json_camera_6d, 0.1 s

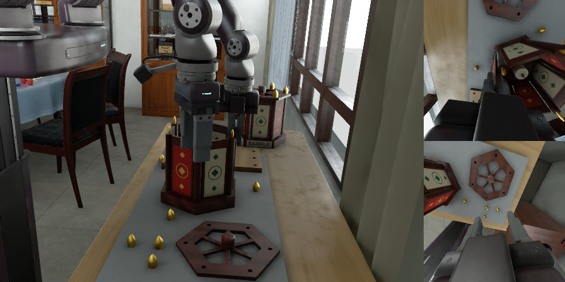R -30 12 689, -4 94 33, 37 31 -87, 58. L 56 -3 952, -5 94 33, -100 -6 5, 9. Base. Camera 471, 4 -94 -32
{"right": {"position": [-0.030, 0.012, 0.689], "rotation": [0.928, -0.089, 0.363, 0.372, 0.315, -0.873], "gripper": 0.058}, "left": {"position": [0.056, -0.003, 0.952], "rotation": [-0.065, 0.323, -0.944, -0.997, -0.064, 0.046], "gripper": 0.009}, "base": [0.000, 0.000, 0.000]}

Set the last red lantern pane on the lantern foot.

{"right": {"position": [-0.030, 0.012, 0.689], "rotation": [0.928, -0.089, 0.363, 0.372, 0.314, -0.873], "gripper": 0.058}, "left": {"position": [0.055, 0.000, 0.953], "rotation": [-0.064, 0.317, -0.946, -0.997, -0.062, 0.047], "gripper": 0.000}, "base": [0.000, 0.000, 0.000]}
